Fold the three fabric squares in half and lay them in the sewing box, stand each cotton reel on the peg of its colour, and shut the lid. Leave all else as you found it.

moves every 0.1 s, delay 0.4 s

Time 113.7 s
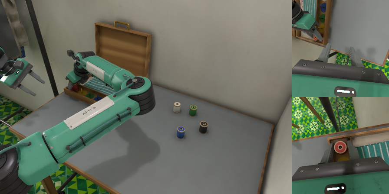C538 R409665482450581530551500586038e494612392 L390642444544586527455547424051e280585462

R501492498
R502487498
R503485497
R505485496
R506485495500500500503
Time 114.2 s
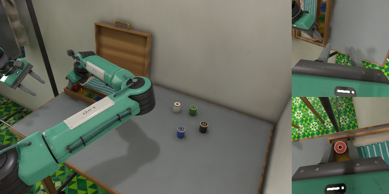C538 R409664482449581530551500586039e495612392 L390642444544586527455547424051e280585462

R510487494
R515489493500501500506
R520490492
R526489491500501500504
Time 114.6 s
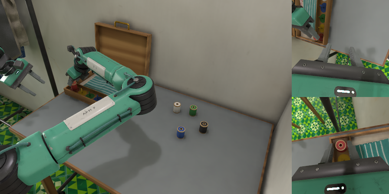C538 R412658481449581530551500586040e496609390 L390642444544586527455547424051e280585462

R531490491
R535491490500501500504
R540493489e513502476
R542494489500501500500e512502476
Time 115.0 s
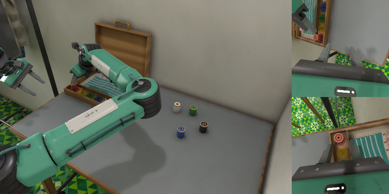C538 R420653478450581531552500585050e500609383 L390642444544586527455547424051e280585462

R543495489e511505478
R541496489500501500500e510506479
R540498489500502500500e509505479
R537499489500502500503
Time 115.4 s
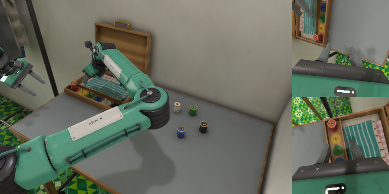C538 R438650474450581531553500585054e506610372 L390642444544586527455547424051e280585461

R536501489
R535503489
R534504489499501499500
R533504490
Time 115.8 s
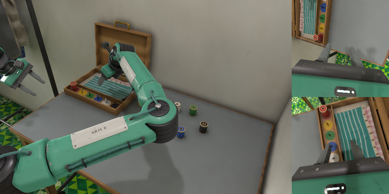C538 R455649469450580533555500583057e510612362 L390642444544586527455547424051e280585461

R531505490500501500500
R529507490500501500500e503503488
R527508491
R525506492
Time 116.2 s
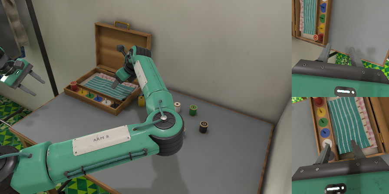C538 R471651465451581533556500583057e513615354 L390642444544586527455547424051e280585461

R523507493500501500500
R519506494
R515505494
R513504495500501499500
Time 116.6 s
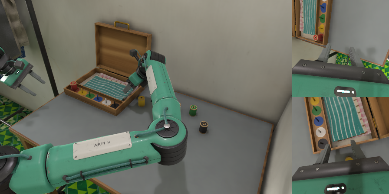C538 R484655461451581533557500582057e514617349 L390642444544586527455547424051e280585461

R509503497
R505502498
R502500498
hold
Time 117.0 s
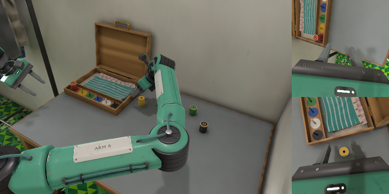C538 R491658459452581534558500581057e515619346 L390642444544586527455547424051e280585461

hold
hold
R499502500500500500497
R499507500500500500496
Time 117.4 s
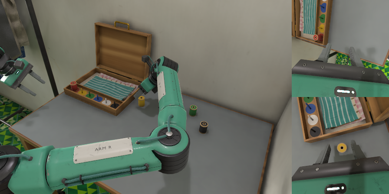C538 R493659458452581534558500581057e515619346 L390642444544586527455547424051e280585461

R499511500
R499513500
R499514499
R499514499500500500497
R499511500
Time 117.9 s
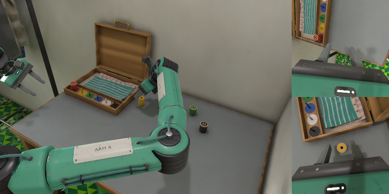C538 R493661458452581534558500581053e515620346 L390642444544586527455547424051e280585461

R499508500
hold
R498500499
hold
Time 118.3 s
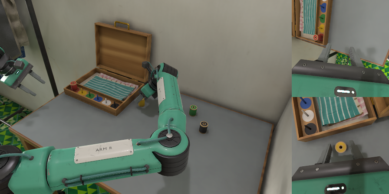C538 R493667458452581534558500581050e515622346 L390642444544586527455547424051e280585461

hold
R499499500500500500496
hold
R499499499500500500496
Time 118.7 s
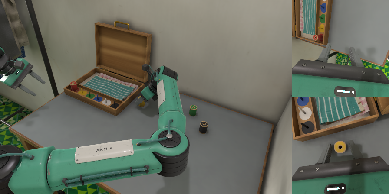C538 R493669459452581534558500581050e515623346 L390642444544586527455547424051e280585461

R499498499
R499498499500500500496
hold
R499499500500500500496
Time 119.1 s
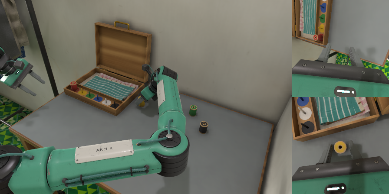C538 R493669459452581534558500581043e515623346 L390642444544586527455547424051e280585461

hold
R499499499500500499496
hold
R499498499501500500496
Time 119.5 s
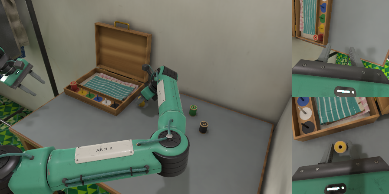C538 R493669458452581534558501581035e515623346 L390642444544586527455547424051e280585461

hold
R499499500500500500496
hold
hold
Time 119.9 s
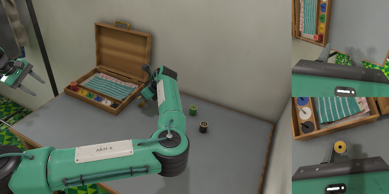C538 R493669458452581534558500581029e515623346 L390642444544586527455547424051e280585461

hold
R499497499e499495502
R499494499e500495502
R499490499
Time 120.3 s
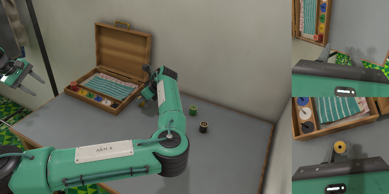C538 R493669459452581534558500581029e515623346 L390642444544586527455547424051e280585461

R499488499
R498486499
R498481500
R496478500
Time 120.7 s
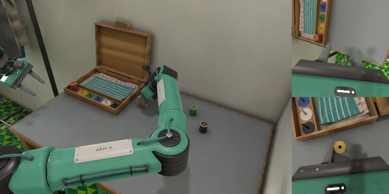C538 R493667459452581534558500581029e515621346 L390642444544586527455547424051e280584462

R493475501
R487475502
R482477503
R478484503500499500500
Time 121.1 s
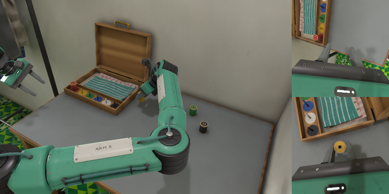C538 R493660459452581534558500581029e515619346 L390642444544586527455547424051e280584462

R475491504500498500500
R471495505e497493511
R467495506500499500500
R463495506500498500500
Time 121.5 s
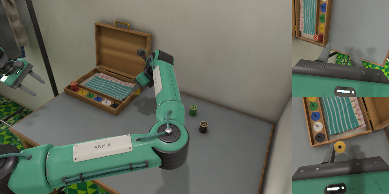C538 R486651460452581534558500582029e514617348 L390642444544586527455547424051e280584462

R461497507
R460498507501499500500
R461498507501498500500
R462499506
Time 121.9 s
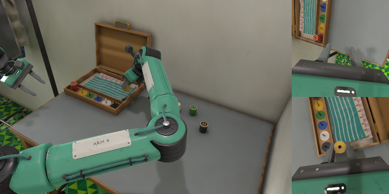C538 R472649463451581532556500583029e513614352 L390642444544586527455547424051e280585461

R462500505500499500500e493494520
R463500504500499500500e493492518
R463500503
R465502504500499500500
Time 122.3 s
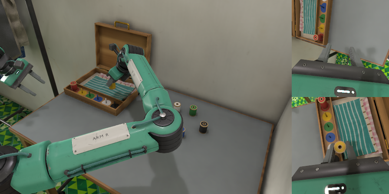C538 R456649466450581532554500584029e511613359 L390642444544586527455547424051e280585461

R467502504500498500500
R470503506
R473503507
R476504508500499500500
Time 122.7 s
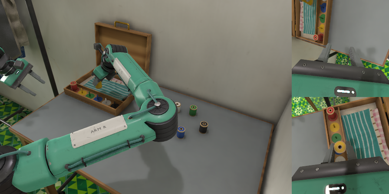C538 R440650468450581531553500585029e509611367 L390642444544586527455547424051e280585461

R479504509
R482506509
R485507508
R488506506
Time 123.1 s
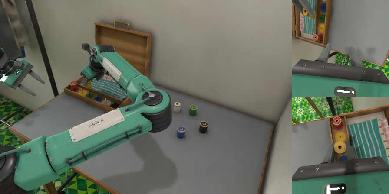C538 R429652471450581530551500586029e505610375 L390642444544586527455547424051e280585461

R490505505e494499510
R493504503
R495502501
hold
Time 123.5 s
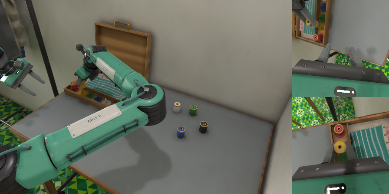C538 R422655475449581529551500586029e502611381 L390642444544586527455547424051e280585461

hold
hold
hold
hold
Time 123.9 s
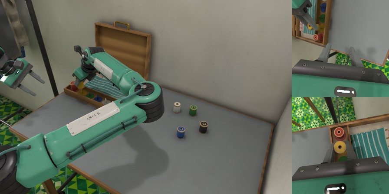C538 R420657476449581530551500586029e501610382 L390642444544586527455547424051e280585461

R500499499
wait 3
R500501500
R500504500
R499506499
R499507499
R499508499
R500509499
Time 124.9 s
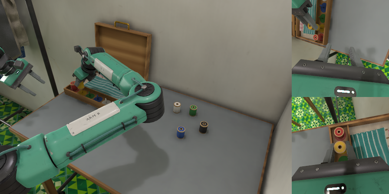C538 R420657476449581530551500586029e501611382 L390642444544586527455547424051e280585461

R500509499
R499508500
R499506500
R499504499
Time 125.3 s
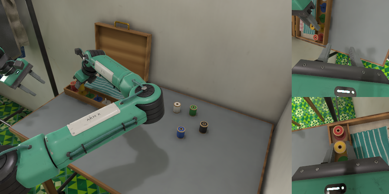C538 R420661476449581529551500586029e501612382 L390642444544586527455547424051e280585461

R499502499
hold
hold
R500499499
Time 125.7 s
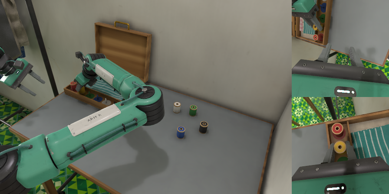C538 R420665476449581530551500586029e501614383 L390642444544586527455547424051e280585461

R500499499500500500510
hold
hold
hold
hold
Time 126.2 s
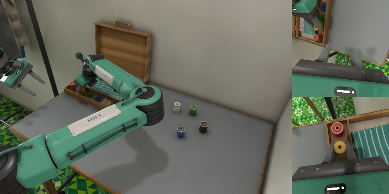C538 R420665476449581530551500586029e501614383 L390642444544586527455547424051e280585461

hold
R500497499
R500494499
R501491498
R501488497
R502486497
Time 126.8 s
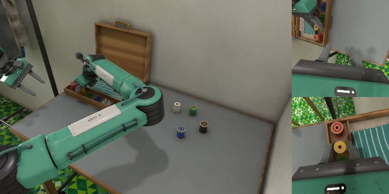C538 R420665476449581529551500586039e501614383 L390642444544586527455547424051e280585461

R503485497
R506488496500501500500
R507491495500502500503
R510492495501502500500
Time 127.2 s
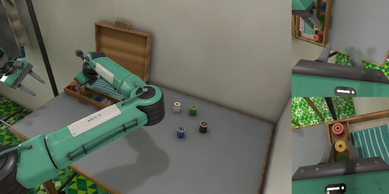C538 R421660475449581530551500586039e502613381 L390642444544586527455547424051e280585461

R513493495501503500503e505495489
R516493494500504500500
R519493493500504500500
R523493492500504500500
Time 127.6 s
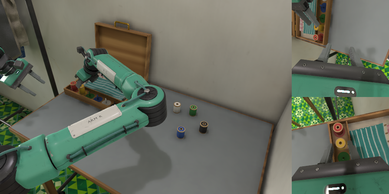C538 R425656473450581531553500585042e503611378 L390642444544586527455547424051e280585461

R527493492500504500505
R530493492500504500500
R533494492500504500500
R537495491500505500500
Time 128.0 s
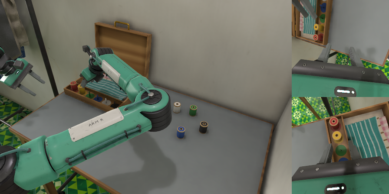C538 R433654471452581534558500582043e507610371 L390642444544586527455547424051e280585461

R539495491499505499505
R542495490500505499500e506500479
R543495490500505500500
R543496490500505500500
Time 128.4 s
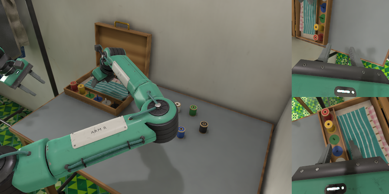C538 R448652468454580537563500578048e511612361 L390642444544586527455547424051e280585461

R543498490500505500503
R542498490500505500500
R541498490500505499500
R539498490500506499500
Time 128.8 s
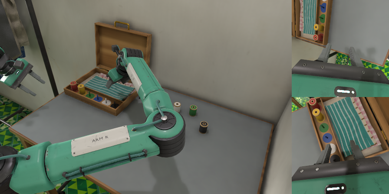C538 R467650464457581541569500573053e513613351 L390642444544586527455547424051e280585461

R537499490499506500500e502501486
R537500490500505500500e501499488
R537501490500505500500
R536501490500505500500
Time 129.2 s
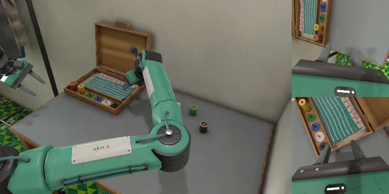C538 R486649460461581544574500567056e515616343 L390642444544586527455547424051e280585461

R535500491500505499500
R535502490500505499500
R534503491500505500500
R533504491500505500500
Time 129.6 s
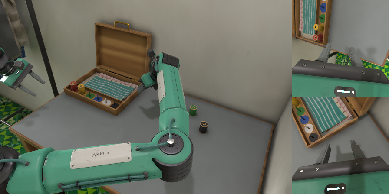C538 R502650456464581547579501561056e516616337 L390642444544586527455547424051e280585461

R532504491500504499500
R530503491500504499500
R530503491500505500500
R528504492500504500500
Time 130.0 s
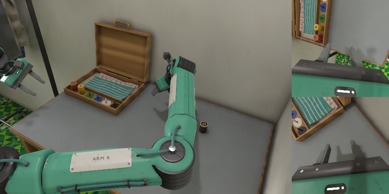C538 R518652452467581549584500555056e516618334 L390642444544586527455547424051e280585461

R526504492500504500500e500498501
R524504493500504500500
R523503493500503499500
R521504494500503499500
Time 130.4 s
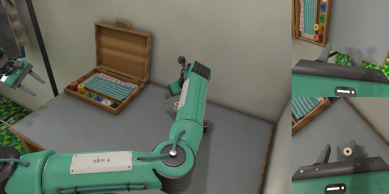C538 R531654448470581551587500550056e516619332 L390642444544586527455547424051e280585461

R519503494500503500500
R516503495500502500500
R514503495500502499500
R512502496500502499500
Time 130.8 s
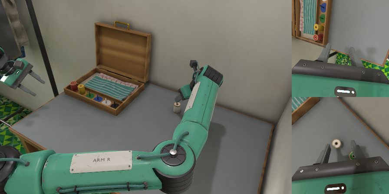C538 R542656446473581552589500545056e516619332 L390642444544586527455547424051e280585462

R510501497500502500500
R506500498
R503499498
hold
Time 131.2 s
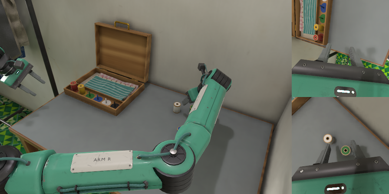C538 R549658444475581553591500542056e516620333 L390642444544586527455547424051e280585462

hold
R499499500
hold
hold
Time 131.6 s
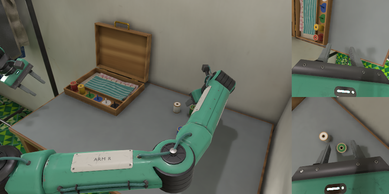C538 R551659443475581553591500542056e516620334 L390642444544586527455547424051e280585462

R499501499
R498505499500500500497
R498510499
R499513499
R499515499
R499514500500500499497
R498511499
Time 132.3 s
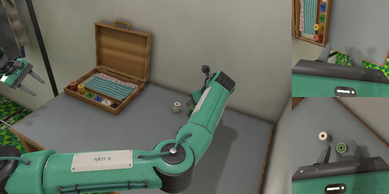C538 R551661443475581553591500542053e516621334 L390642444544586527455547424051e280585462

R498507499
R499503499
hold
hold
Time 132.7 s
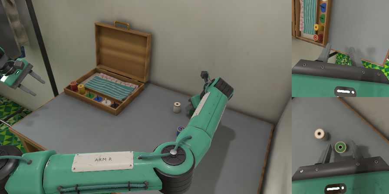C538 R551668443476581553591500542050e516622333 L390642444544586527455547424051e280585462

hold
hold
hold
R498498500
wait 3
R499498500500500500496
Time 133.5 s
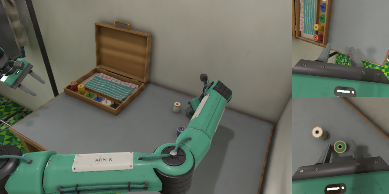C538 R551669443476581553591500542050e516623333 L390642444544586527455547424051e280585462

hold
R499498499500500500496
hold
R499499499500500500496
hold
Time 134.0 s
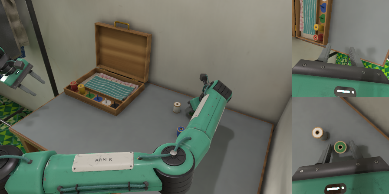C538 R551669443476581553591500542046e516623334 L390642444544586527455547424051e280585462

R498498500500500500496
R498498500
R499498500500500500496
R499499499
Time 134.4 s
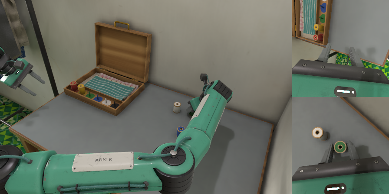C538 R551669443475581553591500542038e516623334 L390642444544586527455547424051e280585462

R499499499501500500496
hold
R499498499500500500496
hold
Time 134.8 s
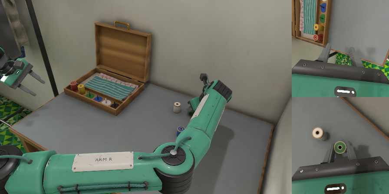C538 R551669443475581553591500542030e516623334 L390642444544586527455547424051e280585462

hold
R498497500
R498496500
R499493499
R499491499
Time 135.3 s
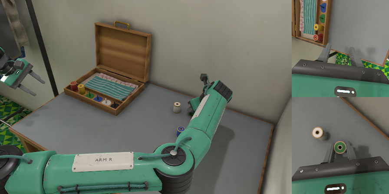C538 R551669443475581553591500542030e516623333 L390642444544586527455547424051e280585462

R499488499
R499486500
R499484500
R498483500
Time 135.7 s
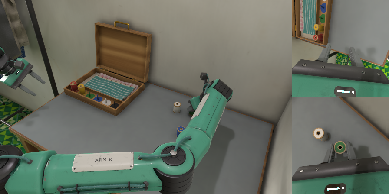C538 R551667443475581554591500542030e516622333 L390642444544586527455547424051e280585462

R495480500e499493501
R491478500500499500500e500491503
R487477501500498500500
R484480503500498500500
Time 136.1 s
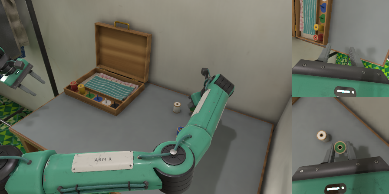C538 R551661444475581553591500542030e516621334 L390642444544586527455547424051e280585462

R482486503500497500500
R480493503500496500500
R478496503500495500500
R475496504500495500500
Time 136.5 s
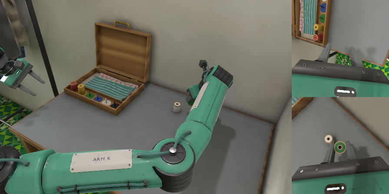C538 R546652444474581553590500543030e516618333 L390642444544586527455547424051e280585461

R472496505500495500500
R469497505500494500500
R467497506500494500500
R465497506501494500500
